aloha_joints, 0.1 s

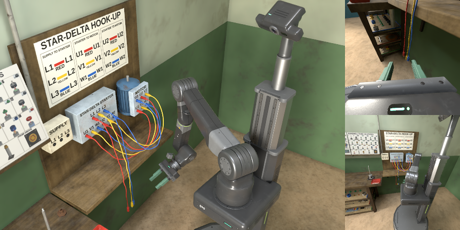R joints 110 83 83 79 64 10, 103 -425 636, 85 -24 -47, -23 -97 8, 50. Torso joints 437. Base. Camera 939 465 1903, -60 -56 -57, -68 73 0
[1.916, 1.453, 1.448, 1.383, 1.116, 0.172, 0.45, 0.437, 0.000, 0.000, 0.000]

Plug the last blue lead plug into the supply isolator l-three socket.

[1.869, 1.589, 1.317, 1.482, 1.120, 0.219, 0.45, 0.437, 0.000, 0.000, 0.000]
